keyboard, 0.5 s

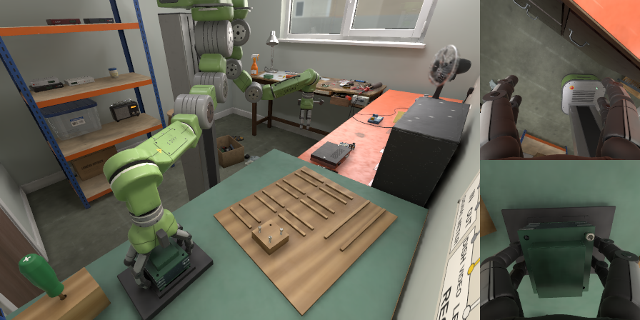R -191 475 316, -1 100 1, 69 0 72, 90, tips 19 -53 147, 18 53 147, -18 54 147, -18 -53 146. L 364 533 1239, 0 100 0, -21 0 -98, 126, tips 18 74 147, 18 -74 147, -18 -74 147, -18 74 147. Base. Camera 1378, -2 54 84, 100 3 0

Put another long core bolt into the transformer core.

R> r60
